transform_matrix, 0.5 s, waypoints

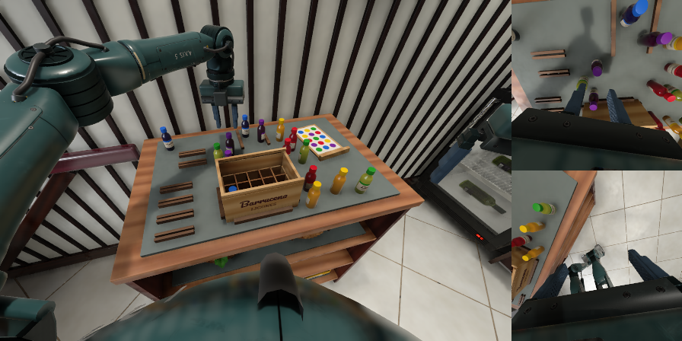R 335 -335 231, 0 0 -100, -43 -90 0, 110. L 614 138 154, 0 -1 -100, 4 -100 1, 40. Base. Head 5 45. Camera 110 7 467, 70 6 -71, 9 -100 0
right matrix: 0.905 -0.426 0.000 0.335 -0.426 -0.905 -0.003 -0.335 0.002 0.003 -1.000 0.231; gripper: 0.110
left matrix: 0.999 0.041 -0.004 0.614 0.041 -0.999 -0.008 0.138 -0.005 0.008 -1.000 0.154; gripper: 0.040
base: 0.000 0.000 0.000
head: 0.087 0.786

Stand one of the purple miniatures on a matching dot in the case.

right matrix: 0.908 -0.419 -0.001 0.336 -0.419 -0.908 -0.002 -0.336 0.000 0.002 -1.000 0.231
left matrix: 0.999 0.047 0.002 0.632 0.047 -0.999 -0.006 0.142 0.001 0.006 -1.000 0.137
head: 0.085 0.786
